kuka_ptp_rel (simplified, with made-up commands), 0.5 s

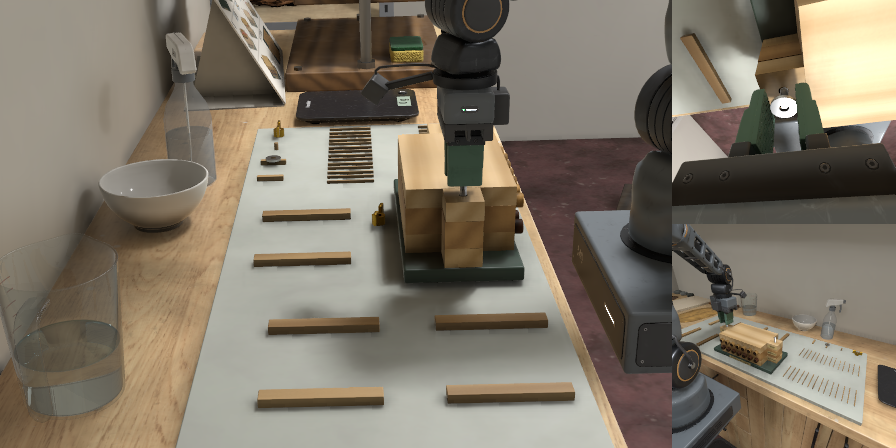R joints -21 -4 126 0 58 21, 359 114 148, 0 0 -100, 0 -100 0, 23. Torso joints 512. Base. Camera 480 1206 557, 2 -92 -40, -100 -1 -3

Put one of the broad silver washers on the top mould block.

PTP_REL {A1 -0.03, A2 0.97, A3 1.00, A4 -0.01, A5 -1.98, A6 0.04}
GRIP(17.2)
